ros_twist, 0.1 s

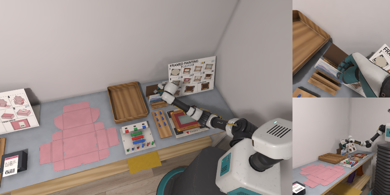R 511 -502 128, 0 0 -100, 60 -80 0, 2, tips 15 38 125, 24 56 125, 6 55 126, -10 40 66, -21 39 60. Base. Camera 385 362 1292, 15 -55 -82, -94 -34 6

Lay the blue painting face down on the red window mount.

twist: {linear: {x: -0.002, y: 0.001, z: 0.025}, angular: {x: 0.00, y: 0.00, z: 0.00}}
gripper: {position: 0.000}
thumb: {thumb_x: 0.000, thumb_y: 0.000, thumb_z: 0.000}
index: {index_x: 0.000, index_y: 0.000, index_z: 0.000}
middle: {middle_x: 0.000, middle_y: 0.000, middle_z: 0.000}
ring: {ring_x: 0.000, ring_y: 0.000, ring_z: 0.000}
little: {little_x: 0.000, little_y: 0.000, little_z: 0.000}
cmd_vel: {linear: {x: 0.000, y: 0.000}, angular: {z: 0.00}}
